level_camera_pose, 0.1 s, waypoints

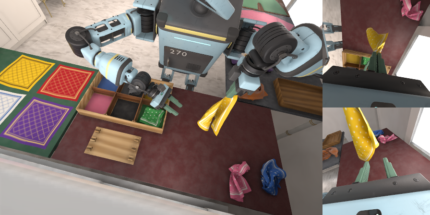R 127 583 340, 82 42 -39, -43 1 -90, 40. L 289 408 313, -1 100 0, -21 0 -98, 1. Base. Camera 793, 7 86 51, 100 -9 0
R532646335582542461457501410040 L572602328499600500479500402001 B500500500

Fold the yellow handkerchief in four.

L572602328500600500479499402000 B499500500
